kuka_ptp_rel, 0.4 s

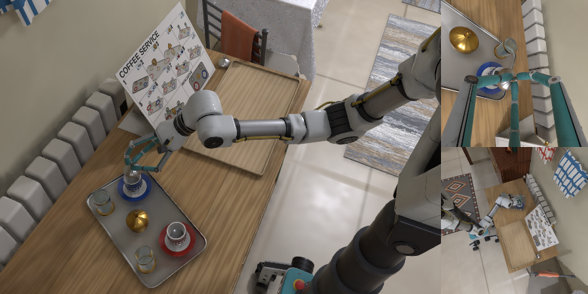R joints 19 11 -35 93 15 -57 67, 680 -18 139, 61 35 -71, 74 -58 35, 10, tips 0 -11 199, 10 6 199, -10 6 199. Torso joints 513. Base. Camera 263 473 1049, 18 -57 -80, -93 -37 5

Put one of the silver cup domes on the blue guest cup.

PTP_REL {A1 -0.03, A2 -0.31, A3 -0.09, A4 -0.68, A5 -0.22, A6 0.55, A7 -0.08}
GRIP(0.0)
